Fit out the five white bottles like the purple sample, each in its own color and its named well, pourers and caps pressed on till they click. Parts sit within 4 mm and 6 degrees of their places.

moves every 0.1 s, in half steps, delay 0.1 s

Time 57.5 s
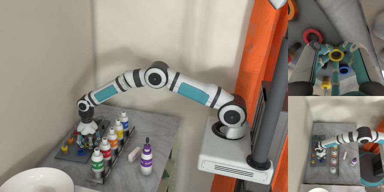C528 R433745570500600500479500402034t500476646i524493647m515520646r485520646l477493646e518631548

R507420503
R513404505
R530400511
R547408516
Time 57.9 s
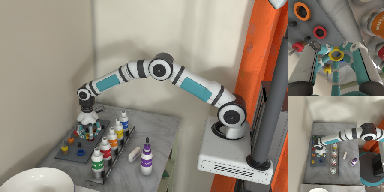C528 R435727570499600500479500402034t500476646i524493647m515521646r485520646l477493646e523621547

R566422522
R580436528
R586448530l512504494
R590454532
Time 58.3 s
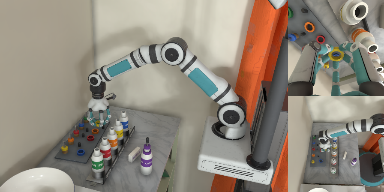C528 R450712575499600500479500402034t500476646i524493647m515521646r485520646l477493646e535604547

R590462532
R586472530
R564494522
R538512513
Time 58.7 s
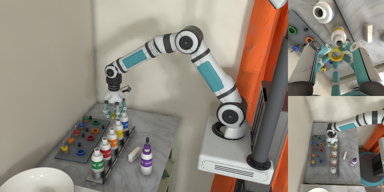C528 R468705582499600500479500402034t500476646i524493647m515521646r485520646l477493646e549591547

R516514506
hold
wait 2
R503500501
R503506501499500498500t500511495i483504492r512488492l512504495
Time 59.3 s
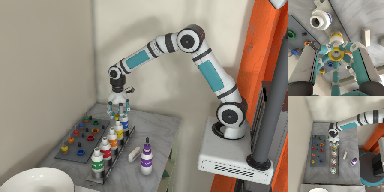C528 R471707583500600500479500402034t500476646i524493647m515521646r485520646l477493646e550590548

R504510499
R503510501
R503510501
R503510501
